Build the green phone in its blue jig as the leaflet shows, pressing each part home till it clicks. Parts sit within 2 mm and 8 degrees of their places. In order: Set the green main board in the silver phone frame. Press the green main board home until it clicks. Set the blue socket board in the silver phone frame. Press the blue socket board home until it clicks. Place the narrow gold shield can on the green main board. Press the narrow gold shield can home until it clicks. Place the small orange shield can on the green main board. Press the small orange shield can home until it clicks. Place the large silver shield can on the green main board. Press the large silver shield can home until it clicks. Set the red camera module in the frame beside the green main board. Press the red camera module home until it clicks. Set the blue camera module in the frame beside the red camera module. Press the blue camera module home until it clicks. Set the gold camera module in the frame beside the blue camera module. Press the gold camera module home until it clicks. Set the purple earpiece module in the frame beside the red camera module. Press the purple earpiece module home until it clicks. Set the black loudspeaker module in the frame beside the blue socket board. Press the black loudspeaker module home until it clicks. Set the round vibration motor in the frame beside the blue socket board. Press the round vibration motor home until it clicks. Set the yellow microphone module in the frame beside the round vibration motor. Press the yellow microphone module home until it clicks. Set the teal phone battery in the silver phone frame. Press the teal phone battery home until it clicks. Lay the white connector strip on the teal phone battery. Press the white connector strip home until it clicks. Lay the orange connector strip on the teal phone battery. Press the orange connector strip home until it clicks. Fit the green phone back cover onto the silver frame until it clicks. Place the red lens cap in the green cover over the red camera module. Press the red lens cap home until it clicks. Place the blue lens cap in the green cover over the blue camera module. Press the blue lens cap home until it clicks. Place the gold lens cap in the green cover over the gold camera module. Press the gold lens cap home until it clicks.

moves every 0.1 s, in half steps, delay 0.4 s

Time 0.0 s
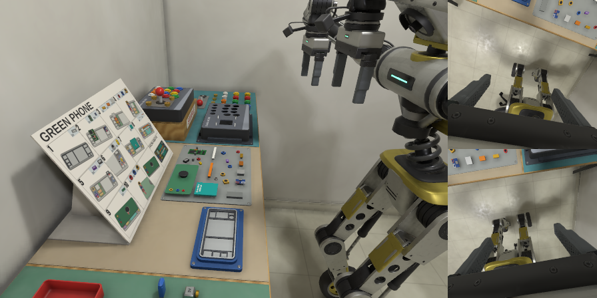C528 R568561474500600500498500600110e586519542 L566548397500600500498500600110e593505331

hold
B503500495
B511500483
B521499466
R496502503 B530499451
B538498439
L498500502 B542498432
B543497430
B541497432
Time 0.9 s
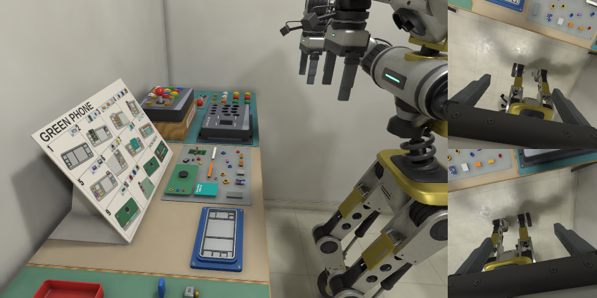C528 R565561479500600500505500600110e587519545 L558548402500600500505500600110e584505334

B537498439
B530499451
B521499466
B510499483
hold
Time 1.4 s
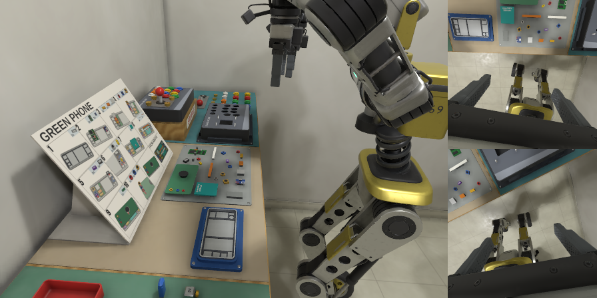C528 R556561499500600500529500596110e595519557 L531548427500600500529500596110e540505353

L503500495
hold
R498500500 L498500500
hold
hold
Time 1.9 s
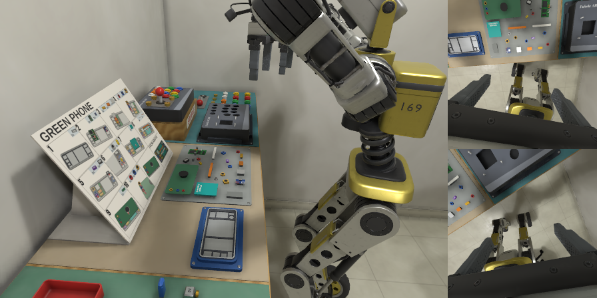C528 R555561507500600500537500593110e599519562 L524548437500600500537500593110e522505366

L495508505500498500460
L485520510500496500460
L472538518500494500460
L464550528500494500462
L456562533500492500500
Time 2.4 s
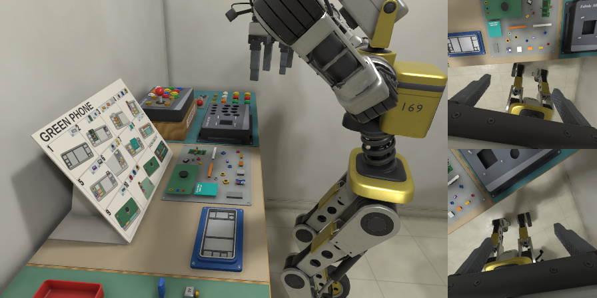C528 R555561506500600500537500593110e599519562 L524548436500600500537500593110e523505365

L451570538500492500500
L449574538500492500500e473522536
L449574538500492502500e475522538
L451574538502494502500e475526538
L451576538502494500500e476530540
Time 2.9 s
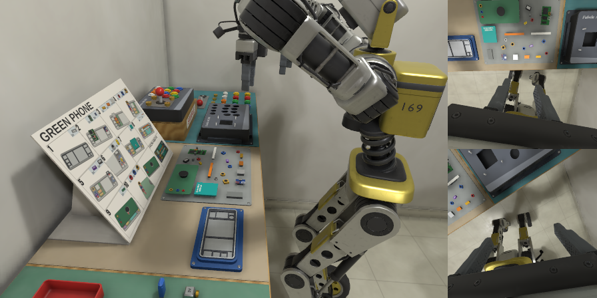C528 R555561506500600500537500593110e599519562 L515561443500600500531500595042e518509370

L449576538500492500500
L449578538500492502500
L449580538500492502500
L449584536502492500500
L449586538502492500500
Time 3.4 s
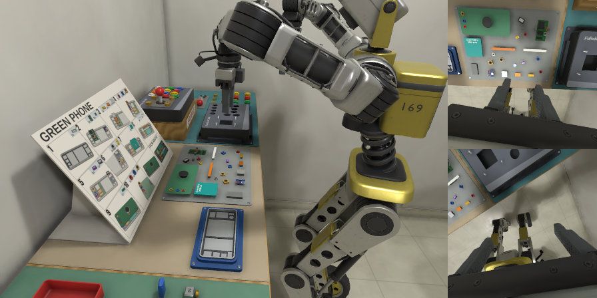C528 R555561506500600500537500593110e599519562 L501581453501600500525500597042e511516381

L451588536500492502500e488548552
L456582533500494502500e492546552
L462572528500494502500e494548543
L473556520e497538533
L484540513502496500500
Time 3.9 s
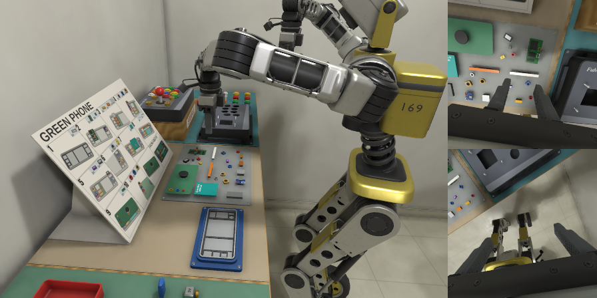C528 R555561506500600500537500593110e599519562 L488603463501600500518500598042e505528394

L493520507
hold
L498500500
hold
L500502500
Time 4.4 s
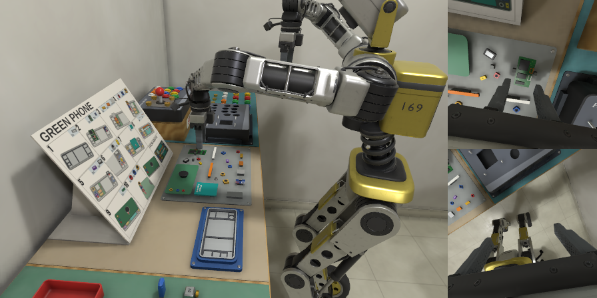C528 R555561506500600500537500593110e599519562 L480619468501600500513500599042e503539404

L500512500
L500524500498500502500
L498528500
L500526500
L500518500
L500510500
L500504500
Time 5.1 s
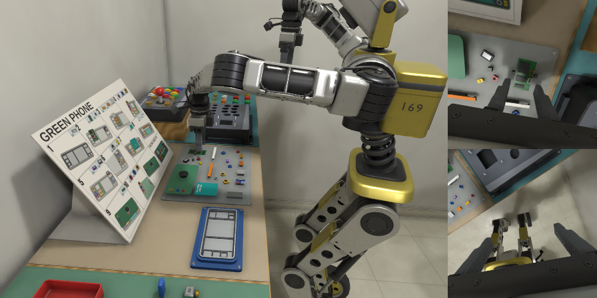C528 R555561506500600500537500593110e599519562 L480621468500600500513500599042e503541405

hold
L500502500500500500481
hold
hold
hold
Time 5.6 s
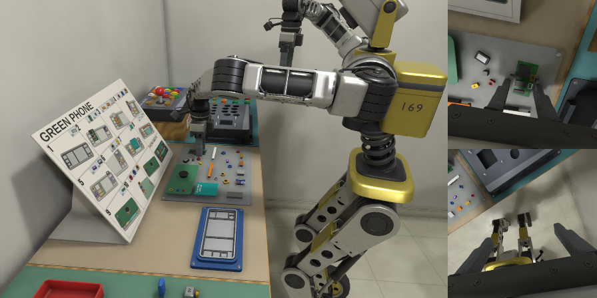C528 R555561506500600500537500593110e599519562 L480625468499600500513500599042e503543406

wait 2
L500494498
L500486498
L498476500
L500472498
L502474488
L506478473e499474470
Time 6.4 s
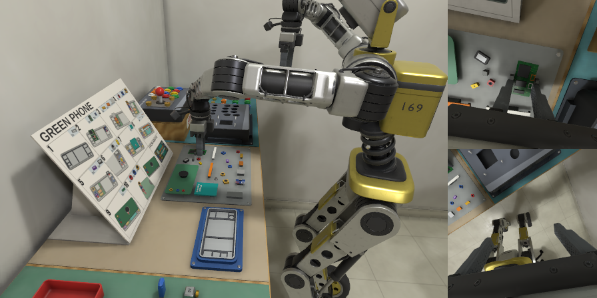C528 R555561506500600500537500593110e599519562 L480625468499600500513501599033e503543406

L511486450e498474450
L514492429500498498500e499478429
L517498410e503482413
L517500400e509484401
L519500398500498500500e515488401
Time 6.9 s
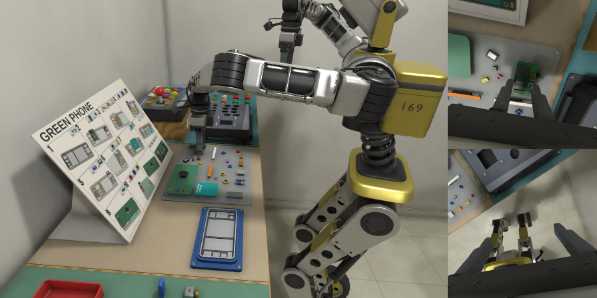C528 R555561506500600500537500593110e599519562 L480619466499600500513501599033e503539402

L519500398e522492402
L519500398
L519500398e535516398
L519500398500498498500
L519500398e552528401
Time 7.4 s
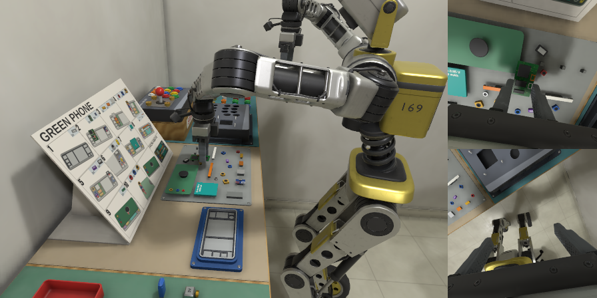C528 R555561506500600500537500593110e599519562 L485618442499600500512500599033e505534379

L517500398498498500500e559530406
L517502398
L519500398
L519500398500498500500
L519500396
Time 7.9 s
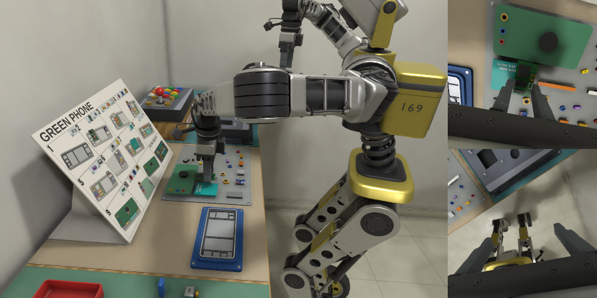C528 R555561506500600500537500593110e599519562 L490618415500600501511499599033e515538352

L519500396
L519500398498498498500
L517502400
L515504411498498500500e579534472
L515508425
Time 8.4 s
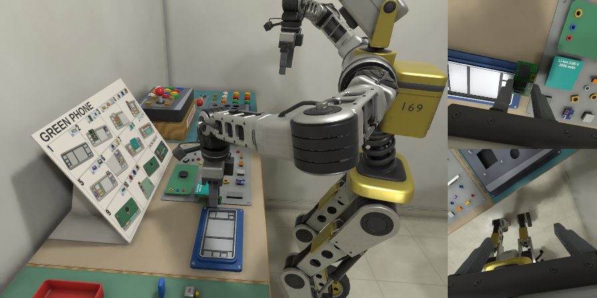C528 R555561506500600500537500593110e599519562 L495618388499600501510500600033e536546331

L510510448500498500500
L505514467
L502516484
L501516494
L500512500
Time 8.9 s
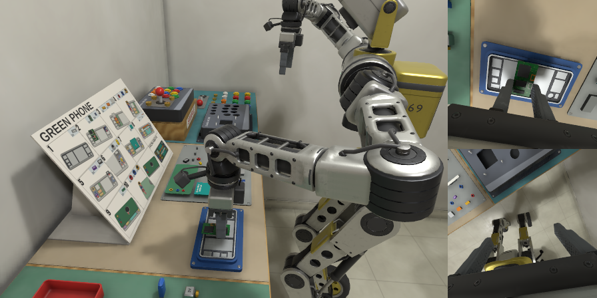C528 R555561506500600500537500593110e599519562 L500619364500600500508500600033e558555321

L498508502
L498506500
L500502500
hold
hold
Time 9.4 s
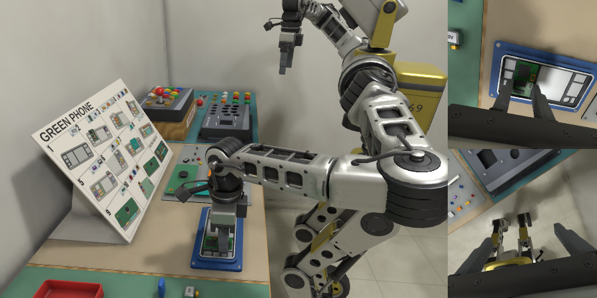C528 R555561506500600500537500593110e599519562 L500622359500600500508500600033e561555321

L502498500
L504496499
L500498500
L500502500
L500504500
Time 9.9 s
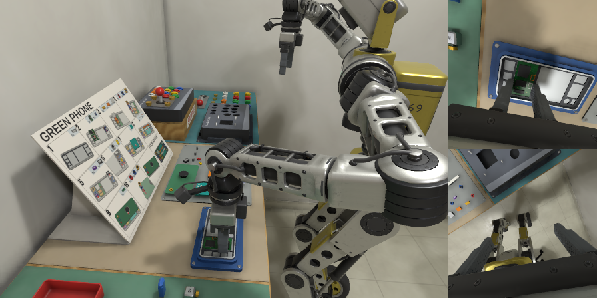C528 R555561506500600500537500593110e599519562 L500623359500600500508500600033e560555321

hold
hold
hold
L500500500500500500510
L500500500500500500506
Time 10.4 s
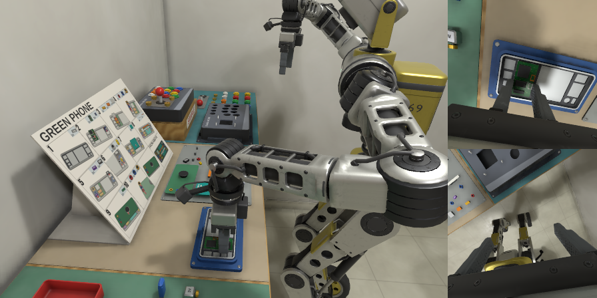C528 R555561506500600500537500593110e599519562 L501623359500600500508500600033e561555321

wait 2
L500496500
L500492500
L494492501
L482494501
L478498501
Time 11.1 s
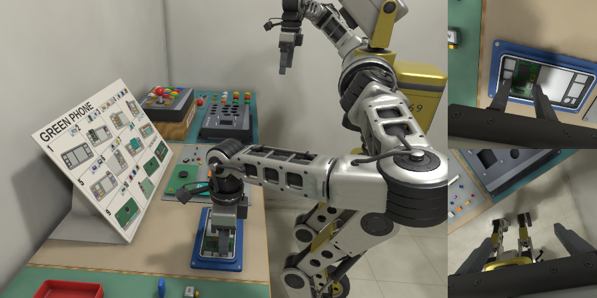C528 R555561506500600500537500593110e599519562 L501623359500600500508500600039e561555321

hold
L498500500
hold
L500500500500500500461
hold
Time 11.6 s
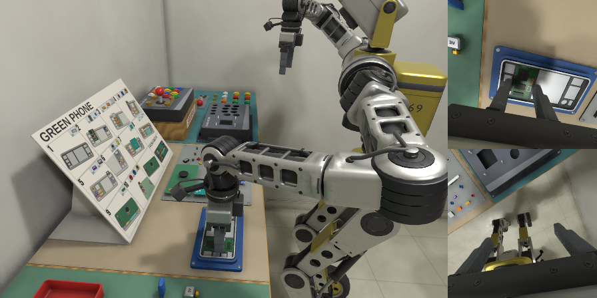C528 R555561506500600500537500593110e599519562 L498622359500600500508500600039e558554321

hold
hold
L500504500
L500508500
L500514500
